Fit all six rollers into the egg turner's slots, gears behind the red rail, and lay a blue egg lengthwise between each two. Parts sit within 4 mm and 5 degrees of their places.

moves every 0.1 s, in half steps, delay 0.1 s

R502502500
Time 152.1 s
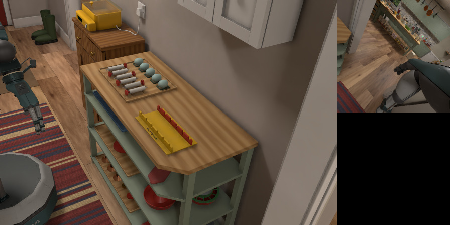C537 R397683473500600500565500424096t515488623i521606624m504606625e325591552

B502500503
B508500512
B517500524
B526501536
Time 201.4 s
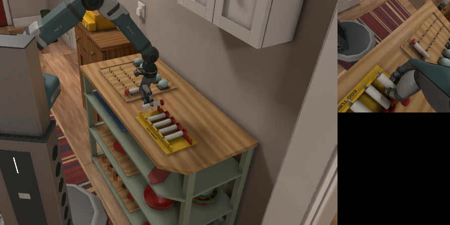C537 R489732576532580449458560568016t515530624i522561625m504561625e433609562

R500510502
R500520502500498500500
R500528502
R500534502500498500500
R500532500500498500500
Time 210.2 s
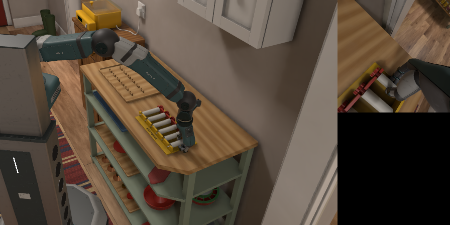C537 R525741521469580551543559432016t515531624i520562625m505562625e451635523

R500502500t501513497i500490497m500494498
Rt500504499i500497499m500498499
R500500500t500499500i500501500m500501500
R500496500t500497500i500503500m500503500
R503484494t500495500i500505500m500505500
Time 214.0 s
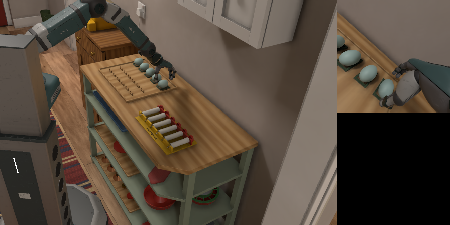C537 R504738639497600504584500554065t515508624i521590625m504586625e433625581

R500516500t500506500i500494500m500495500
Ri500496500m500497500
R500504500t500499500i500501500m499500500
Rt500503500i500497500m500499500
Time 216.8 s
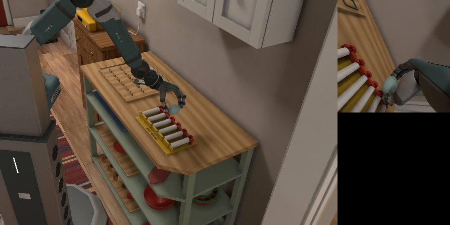C537 R518720542530588464583494556051t516514624i521580625m504580625e432601539

R511534415486504496500
R506540446490502497500
R504534474
R502522490
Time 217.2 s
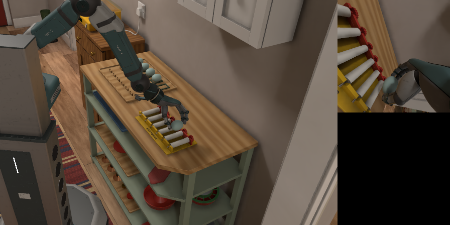C537 R519727529532585457584496554051t516514624i521580625m504580625e437606534

R498510498
R498504500
hold
hold
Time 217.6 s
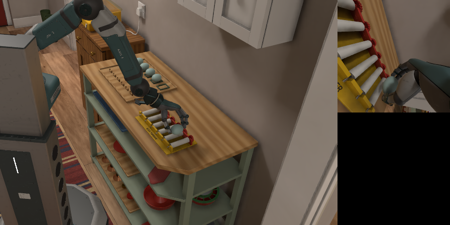C537 R519728529532585457584496554051t516514624i521580625m504580625e437607534

R502510500
R502518500
R500526500
R500528500
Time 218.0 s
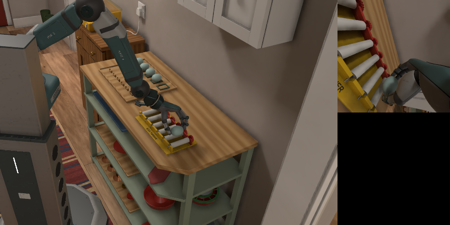C537 R519731528532585457584496554051t516514624i521580625m504580625e439609534

R500528500
R500524502
R500516502
R500510500
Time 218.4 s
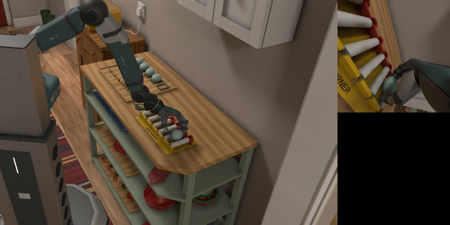C537 R520736529532585457584496554051t516514624i521580625m504580625e441612534

hold
hold
hold
R498504500t500504500i500498500m500498500
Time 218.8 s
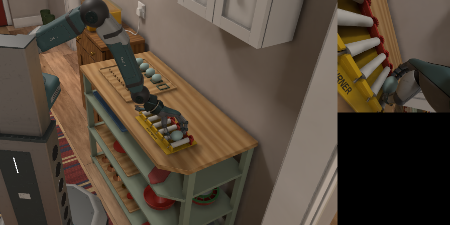C537 R520736529532585457584496554051t516514624i521580625m504580625e442613534

Rt501500500i500499500m500499500
Rt500498500i500502500m500502500
R500500502t500496500i500504500m500504500
R500486500t500489500i500511500m500511500
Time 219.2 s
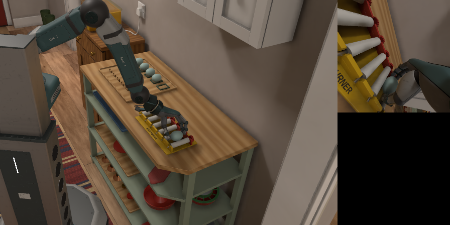C537 R519736529532585457584496554057t515511624i522583625m504583625e442613534

R499466504t500479500i500521500m500522500
R493442529504498501500i500515501
R488426563510498503500
R481442594517498507500i500502499
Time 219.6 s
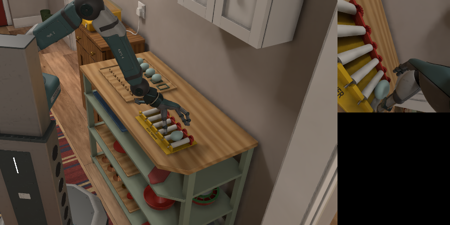C537 R518725535531586460583495555095t515492624i522601626m504603625e435604536

R478466618521496507500
R474486630521496509500
R473494634521496509500
R473500635521496511500
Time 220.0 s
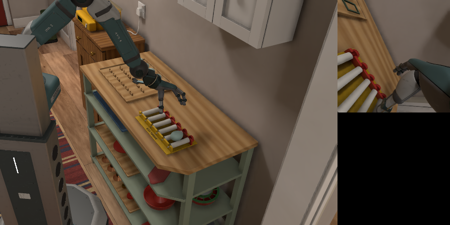C537 R513720562526593475582492557096t515491624i522603625m504603625e429599547

R475502636521496511500
R475502638519496511500
R473502637518496513500
R473502637518498515500
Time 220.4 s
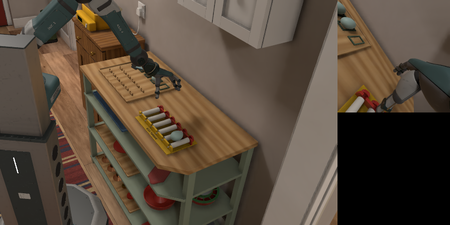C537 R506720595517598490581492558096t515491624i522603625m504604625e427601558

R473502637516498515500
R473502635516500515500
R473502635516500515500
R473502635514502514500
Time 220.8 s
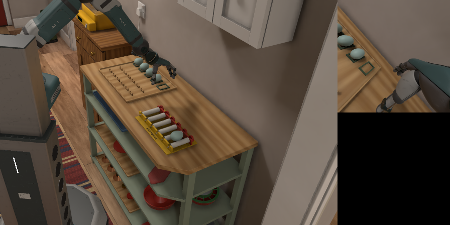C537 R502720620507600500582494557096t515491624i522603625m504604625e426605569

R473506634514502516500
R475514624512502514500
R477520612510502514500
R481532582507502509500
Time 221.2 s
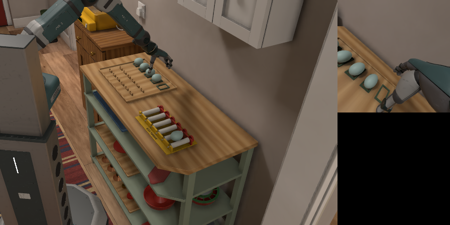C537 R496723650495600508584500555096t515491624i522603625m504604625e425614581

R488540551505502505500
R494534523
R499522508
R500510500500500500500
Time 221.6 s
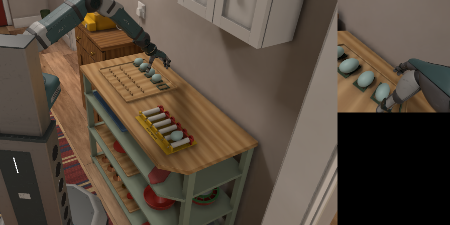C537 R495729654493599510584500554096t515491624i522603625m504604625e427620586

hold
R498502500
hold
R500502500
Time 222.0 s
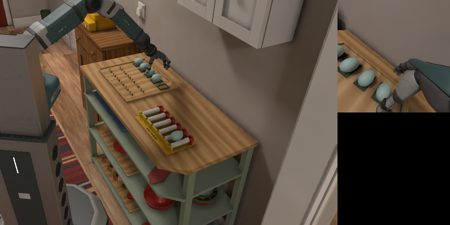C537 R495729654493599510584500554096t515491624i522603625m504604625e427620586

hold
R500514498t500513500i499486500m500488500
R500534498502502500500
R500548498t500511500i500487500m500488500
R500550500t500511500i500489500m500488500
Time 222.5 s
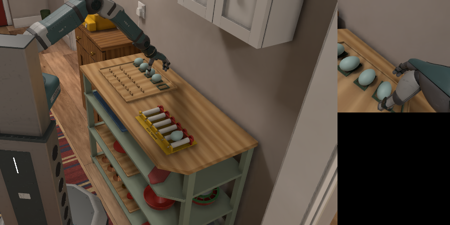C537 R495733654493599511584500554074t516503624i521590625m504593625e428624587

R500540500t499506500i500494500m500488500
R500524500t500506500i500494500m500495500
Rt500504500m500496500
R500504500t500504500
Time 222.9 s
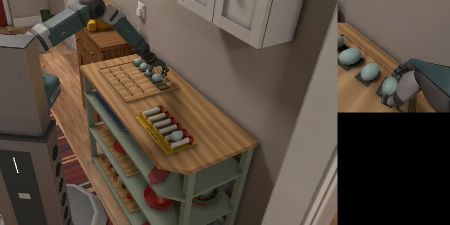C537 R495740654493599511584500554057t515510625i521581625m504582625e429628588

Rt500501500m500499500
Rt500505500i500496500m500498500
Rt500507500i500495500
hold
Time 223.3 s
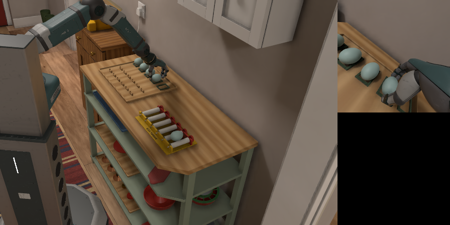C537 R495740654493599511584500554052t515513625i521580625m504580625e429628588

Rt500508499i500494499m500497499
hold
R502500500i500493499
R500488500t501508499
R500472500
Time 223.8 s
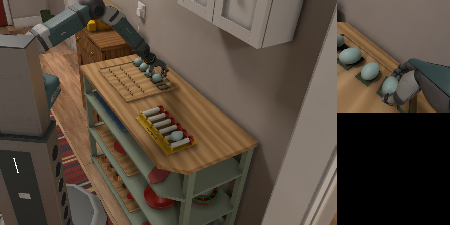C537 R495740654493599511584500554051t515513624i522579625m504579625e429627588

R502446488498500500500
R505420470496500497500
R509416441495498493500
R514438407491498491500
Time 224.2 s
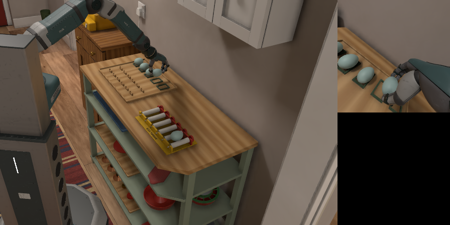C537 R496724647496600509584498554051t515513624i522579625m504579625e426614581

R518464385490498488500
R519484377488498488500
R521496374486498488500
R522502372485498490500
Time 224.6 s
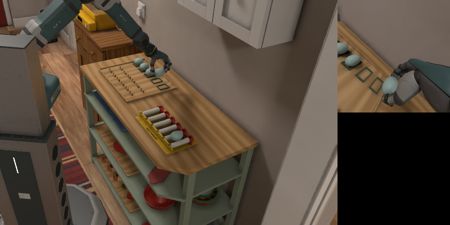C537 R499719625504600502583496555051t515513624i522579625m504579625e425604569

R522502370485500490500
R522502372485500490500
R522504372483502489500
R522502370483502489500
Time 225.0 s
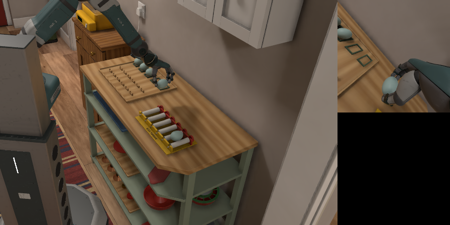C537 R504719594513599490583495556051t515513624i522579625m504579625e426599559

R522502370483502491500
R524502370483504491500
R522504372483504493500
R521506374483504493500
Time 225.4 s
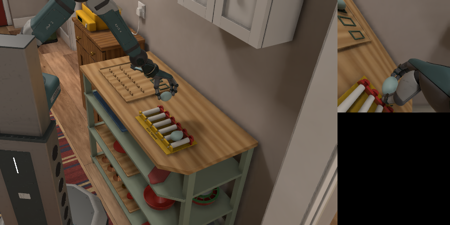C537 R509719566519596478584496554051t515513624i522579625m504579625e427598548

R521512378483504493500
R520518386483504495500
R514526409486502498500
R509536441490502498500
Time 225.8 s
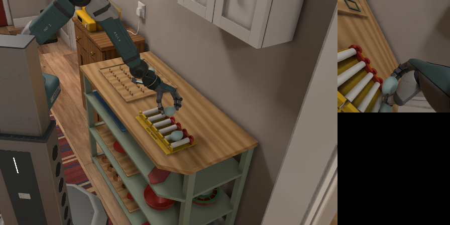C537 R512721545521592467585499553051t515513624i522579625m504579625e431600539

R505536468
R502526486
R501514496
hold
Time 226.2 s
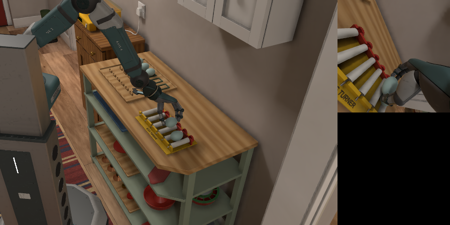C537 R513727539521591464585501552051t515513624i522579625m504579625e434603538

hold
hold
R500508500
R500516502t502508500i499494500
R500526502
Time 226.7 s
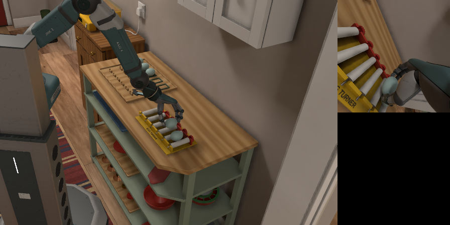C537 R513729539521591464585501552051t515513624i522579625m504579625e435604538

R500530500
R500528500
R500524500
R500516500
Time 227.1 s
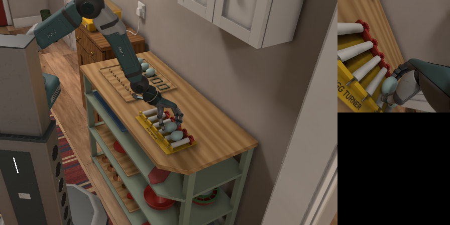C537 R513734539521591464585501552051t517513625i521579625m504579625e438608538

R500512500
hold
Rt499508499m501498500
hold
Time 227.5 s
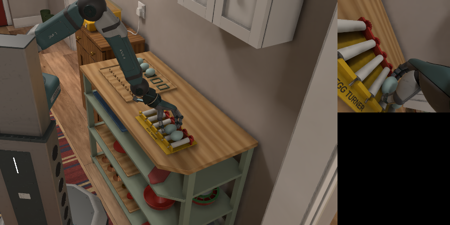C537 R513736539521591464585500552051t517513625i521579625m504579625e439609538

hold
R500504500t500504500i500497500m500499500
Rt501500500i499500500m499500500
Rt501498500i500502500m500502500
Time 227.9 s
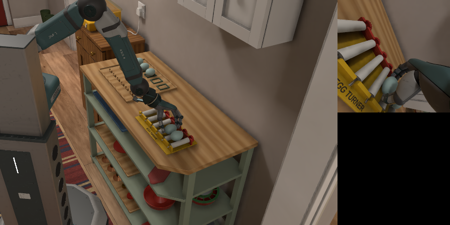C537 R513736539521591464585500552052t516512625i521580626m504579625e439609538

R500500500t500496500i500504500m500504500
R500488500t500490500i500511500m500511500
R499470504t499479499i500521500m500522500
R494446525504500501500t499482499i500516500
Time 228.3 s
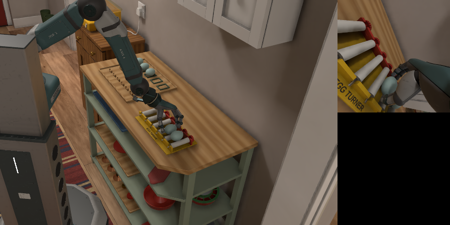C537 R513732539521591464585500552075t516502625i521592626m504591625e437607538

R488430553508498501500i500509499
R481442584512498502500i500503499m500504500
R475466609516496504500
R473484623517496507500
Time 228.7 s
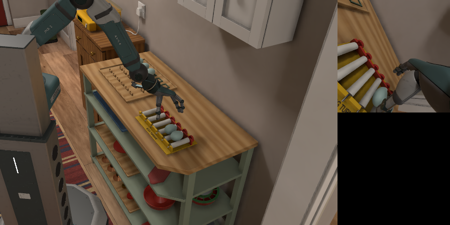C537 R510720556521594473584497554096t515490624i521602625m504603625e429598544

R472494627517496507500
R472500627517496507500
R472502629517496507500
R472502631517496509500
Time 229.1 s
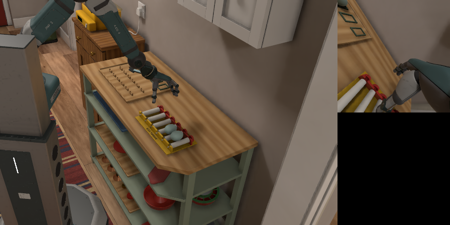C537 R504719584516598486583494556096t515490624i521603625m504603625e426598555

R472502629517498511500
R472502629517498511500
R472502629517498511500
R470502629515498510500
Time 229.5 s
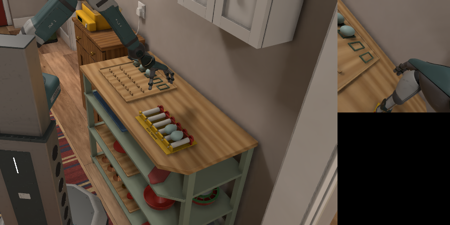C537 R499720608510599496582494557096t515490624i521603625m504603625e424601566

R470502629515498510500
R472502627514500512500
R473502625514502512500
R473504625512502512500
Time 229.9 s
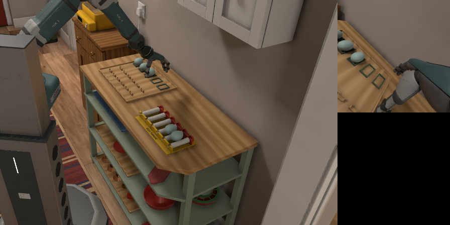C537 R493719635501600506582496556096t515490624i521603625m504603625e423607577

R471508623512502512500
R474516613510502512500
R477522600509504509500
R483532570507502507500
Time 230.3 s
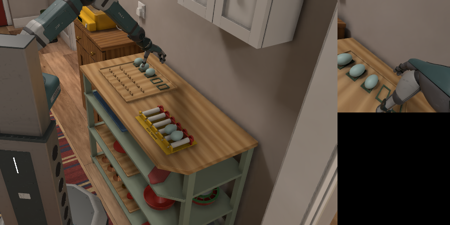C537 R487722661492599514584499555096t515490624i521603625m504603625e422617588

R490538541506502503500
R495532517
R499520506
R500510500500500500500
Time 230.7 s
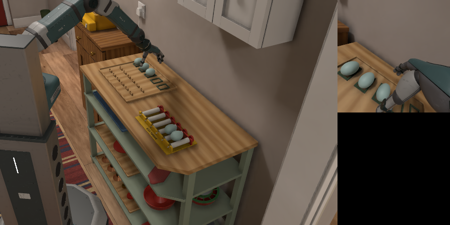C537 R486728669489598517584500554096t515490624i521603625m504603625e423623591

hold
hold
R500524500t500508501i500494501m500494500
R500544500t500515501i500486501m500488500
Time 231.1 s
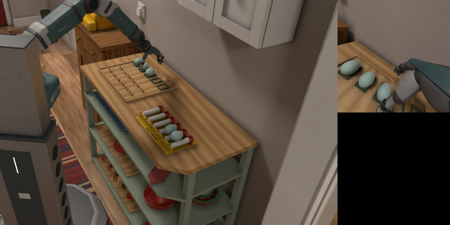C537 R486730669489598517584500554095t516492624i521601625m504602625e423624592

R500552500i500487500m500488500
R500546500t500510500i500491500m500488500
R500532498t500510500i500491500m500488500
R500518500t500502500i500499500m500499500
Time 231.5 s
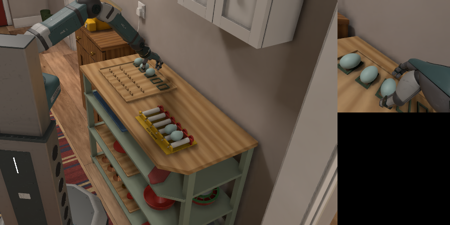C537 R486739669489598517584500554064t516507625i521586626m504586625e425630594

Rt500505500i500497500m500500499
Ri500497500m500496500
Rt499503500i500497500m500495500
Rt500503499i500496499m500495500
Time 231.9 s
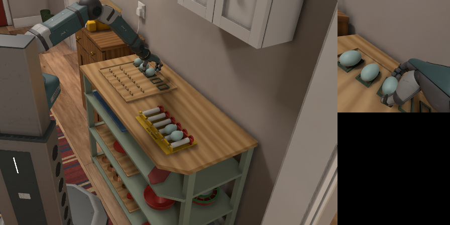C537 R486740669489598517584500554057t516511625i521583626m504583625e425631594

Rt500501500i500500499m499500500
Rt500506500i500497500m500499500
Rt500508500i500496500m500498500
R500500500t500507499
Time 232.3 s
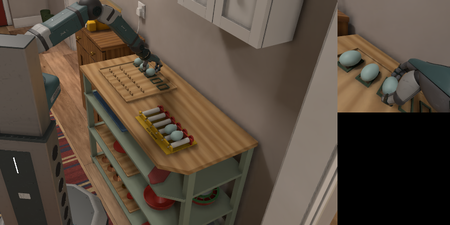C537 R486740669489598517584500554052t515514625i521581625m504581625e425631594

R500496500t500508499i500494500m500496500
R500480500
R501460496m500496499
R504432476498500498500
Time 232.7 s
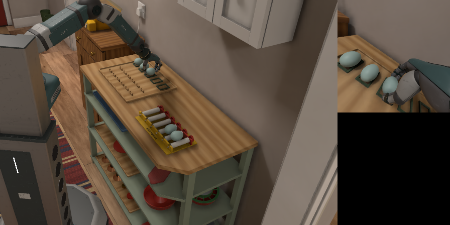C537 R486737669489598517584500554051t515515624i521580626m504581626e424627593

R507412453497498495500
R514424419493496491500
R519452392490496488500
R521478378488496488500
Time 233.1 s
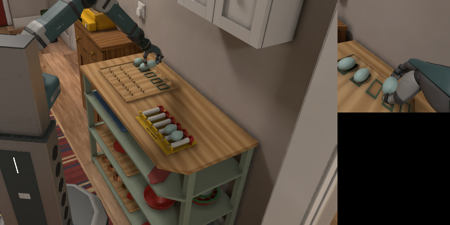C537 R488721655494599513583497555051t515514624i521580626m504580625e422611582

R524492372488498488500
R524498368485498490500
R524502368485500490500
R524502368485500490500
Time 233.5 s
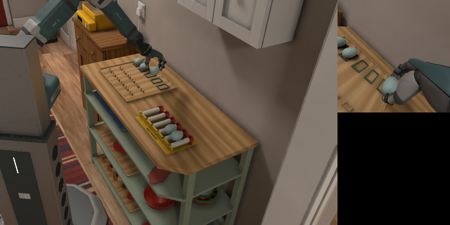C537 R493718624504600503582495557051t515514624i521580626m504580625e422602570

R524502368483500489500
R527502366483502489500
R527504366483502489500
R524504368483504491500
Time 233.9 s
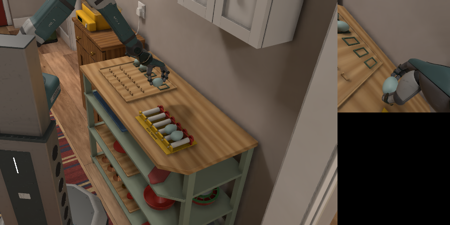C537 R498718596512599491582495557051t515514624i521580626m504580625e423597559

R524504368483504493500
R526504370483504493500t501508499i499495499
R526506372483504493500
R523514378483504493500
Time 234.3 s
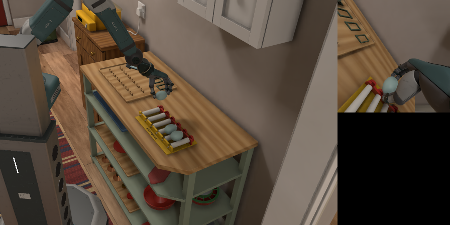C537 R503719572516597480583497555051t515514624i521580625m504580625e425596549

R521522390484504496500
R516532420488504498500
R510538451
R504532476496500499500
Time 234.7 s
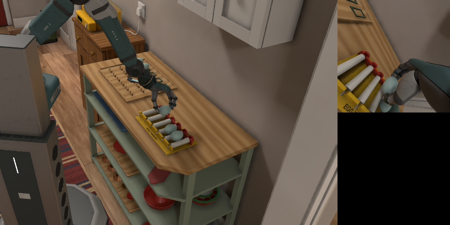C537 R506725551518594471585500553051t516514624i521580625m504580625e430599543

R502520490498500498500
hold
hold
hold
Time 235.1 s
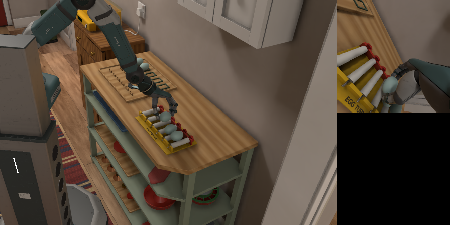C537 R507727550519593470585500553051t516514624i521580625m504580625e432601542

R500510500
R500518500
R500526500
R498530500
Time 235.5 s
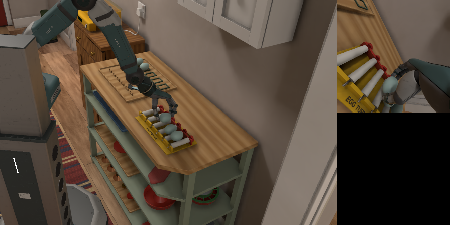C537 R507730550519593470585500553051t516514624i521580625m504580625e434603542

R500528500
R500524500
R500516500
R500510500
